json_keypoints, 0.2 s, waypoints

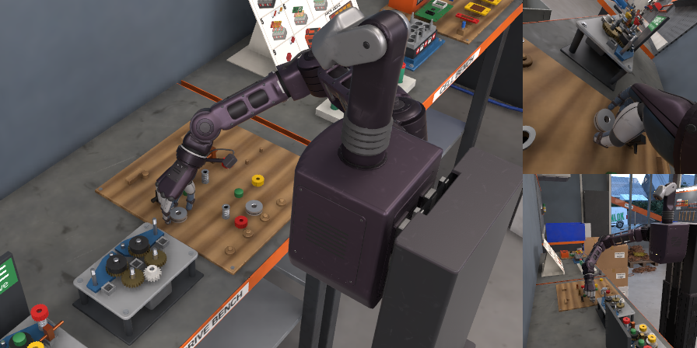R 483 -79 901, 0 0 -100, 13 99 0, 30, tips 13 10 105, 13 69 105, 5 37 63, -8 34 55, -18 33 50. Base. Camera -275 717 1990, 42 -61 -67, -81 -59 3
{"arm": {"points": [483.2, -79.7, 1021.5, 480.3, -104.4, 901.4, 486.6, -54.3, 901.6], "thumb": [12.5, 9.6, 104.6], "index": [12.8, 68.7, 105.5], "middle": [5.5, 36.7, 62.5], "ring": [-8.3, 34.3, 54.9], "little": [-18.0, 32.9, 50.0]}, "base": [0.0, 0.0, 0.000]}

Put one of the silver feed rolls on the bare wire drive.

{"arm": {"points": [483.1, -79.8, 1021.6, 480.7, -101.0, 901.5, 486.2, -57.8, 901.6], "thumb": [12.6, 14.6, 104.6], "index": [12.8, 63.6, 105.5], "middle": [5.5, 36.7, 62.7], "ring": [-8.4, 34.4, 54.6], "little": [-17.4, 33.2, 49.2]}}
